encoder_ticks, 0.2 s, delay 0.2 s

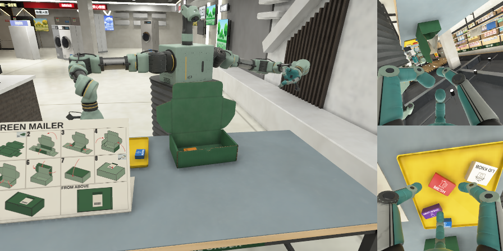R joints 88 114 -98 108 -121 95 31, 188 -617 83, 0 1 -100, -41 91 1, 83, tips 0 -49 146, 43 25 147, -43 25 146. L joints 45 72 -36 86 -58 93 -6, 459 328 275, 14 -96 -24, 97 18 -16, 9, tips 0 0 147, 16 -10 108, -17 -9 108. Torso joints 325. Base. Camera 1152 -873 553, -72 57 -39, 61 79 2
3047,3348,929,3281,674,3134,2404,83,0,-49,146,43,25,147,-43,25,146,2557,2867,1639,3026,1393,3110,1978,9,0,0,147,16,-10,108,-17,-9,108,325,0,0,2048

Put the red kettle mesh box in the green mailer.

3044,3353,928,3276,674,3130,2402,82,0,-49,147,42,25,147,-43,25,146,2557,2867,1639,3026,1393,3110,1978,9,0,0,147,16,-10,108,-16,-10,108,325,0,0,2048
